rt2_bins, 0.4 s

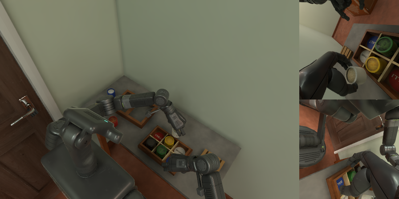R 314 -164 135, 24 18 -95, -58 81 0, 61, tips 15 8 124, 24 84 125, 6 85 126, -10 40 66, -22 39 60. L 504 -40 117, 30 -9 -95, 30 95 1, 46, tips 16 -15 124, 24 -76 125, 6 -76 125, -10 -41 57, -22 -41 51. Camera -45 -315 1072, 49 42 -76, 66 -75 1

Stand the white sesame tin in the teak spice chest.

0 128 128 128 128 128 128 91 128 128 128 128 128 128 128 128 128 128 128 128 128 128 128 95 86 121 127 127 86 172 128 128 128 128 128 128 128 128 128 127 127 128 128 128 128
